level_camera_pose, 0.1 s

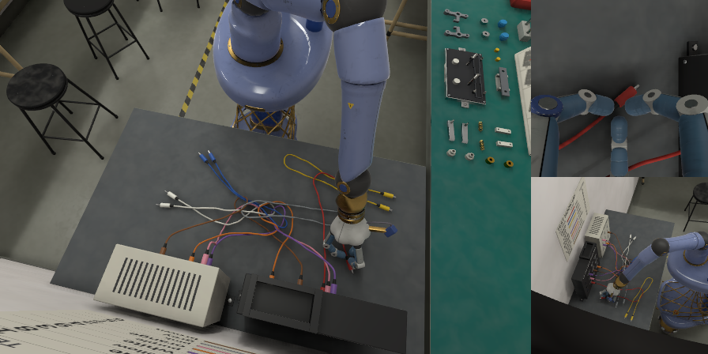R 233 793 114, 14 84 -52, -73 -26 -63, 14, tips 0 -15 133, 13 8 133, -13 7 133. Base. Camera 809, 2 92 39, 100 -2 0
R558698278514584448427474437014t500500500i500500500m500500500 B500500500

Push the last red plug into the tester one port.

R559700278514584448427474437015m501500500
